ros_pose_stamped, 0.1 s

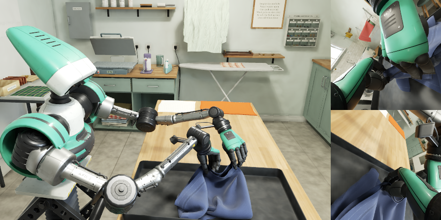R 571 45 246, 12 -9 -99, 31 95 -5, 0, tips 15 50 123, 22 62 126, 4 60 126, -13 54 122, -28 56 109. L 687 67 271, 30 -8 -95, -30 94 -17, 0, tips 17 -45 122, 21 -58 127, 4 -53 126, -13 -47 122, -28 -49 109. Base. Camera 484 -904 879, -8 93 -37, 100 8 0
right_pose: {position: {x: 0.5707, y: 0.0448, z: 0.2462}, orientation: {x: 0.154, y: 0.985, z: -0.034, w: 0.068}}
right_gripper: {position: 0.0000}
right_thumb: {thumb_x: 0.0145, thumb_y: 0.0501, thumb_z: 0.1232}
right_index: {index_x: 0.0215, index_y: 0.0622, index_z: 0.1257}
right_middle: {middle_x: 0.0039, middle_y: 0.0603, middle_z: 0.1258}
right_ring: {ring_x: -0.0128, ring_y: 0.0539, ring_z: 0.1217}
right_little: {little_x: -0.0277, little_y: 0.0558, little_z: 0.1092}
left_pose: {position: {x: 0.6865, y: 0.0671, z: 0.2708}, orientation: {x: -0.164, y: 0.974, z: -0.064, w: 0.141}}
left_gripper: {position: 0.0000}
left_thumb: {thumb_x: 0.0167, thumb_y: -0.0453, thumb_z: 0.1220}
left_index: {index_x: 0.0212, index_y: -0.0577, index_z: 0.1271}
left_middle: {middle_x: 0.0040, middle_y: -0.0530, middle_z: 0.1258}
left_ring: {ring_x: -0.0127, ring_y: -0.0473, ring_z: 0.1217}
left_little: {little_x: -0.0280, little_y: -0.0493, little_z: 0.1095}
base: {forward: 0.0000, left: 0.0000, turn_left: 0.000}

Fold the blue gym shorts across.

right_pose: {position: {x: 0.5709, y: 0.0439, z: 0.2418}, orientation: {x: 0.154, y: 0.985, z: -0.034, w: 0.068}}
right_thumb: {thumb_x: 0.0155, thumb_y: 0.0401, thumb_z: 0.1231}
right_index: {index_x: 0.0205, index_y: 0.0612, index_z: 0.1247}
right_middle: {middle_x: 0.0039, middle_y: 0.0633, middle_z: 0.1248}
right_ring: {ring_x: -0.0128, ring_y: 0.0619, ring_z: 0.1217}
right_little: {little_x: -0.0277, little_y: 0.0658, little_z: 0.1092}
left_pose: {position: {x: 0.6864, y: 0.0669, z: 0.2711}, orientation: {x: -0.164, y: 0.974, z: -0.064, w: 0.141}}
left_thumb: {thumb_x: 0.0186, thumb_y: -0.0691, thumb_z: 0.1096}
left_index: {index_x: 0.0194, index_y: -0.0338, index_z: 0.1169}
left_middle: {middle_x: 0.0047, middle_y: -0.0440, middle_z: 0.1212}
left_little: {little_x: -0.0279, little_y: -0.0493, little_z: 0.1095}
